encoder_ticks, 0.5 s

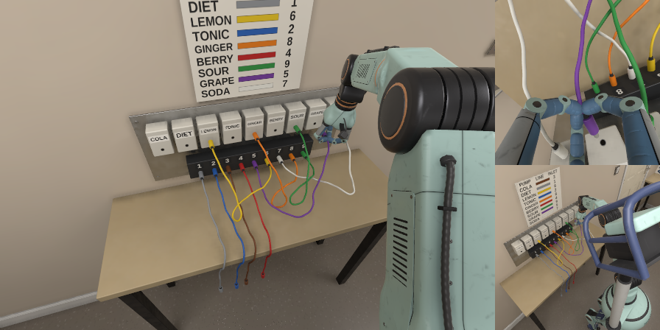R joints 25 32 70 8 62 -62, 565 -243 1035, 15 0 -99, 81 57 12, 0, tips 0 0 131, 8 9 130, -9 4 131. Torso joints 262. Base. Camera 52 187 1515, 69 -20 -69, -28 -96 0
2332,2416,2847,2142,2755,1338,0,0,0,131,8,9,130,-9,4,131,262,0,0,2048

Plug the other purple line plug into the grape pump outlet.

2326,2438,2813,2149,2745,1319,15,0,17,115,-12,-6,110,14,-7,109,262,0,0,2048
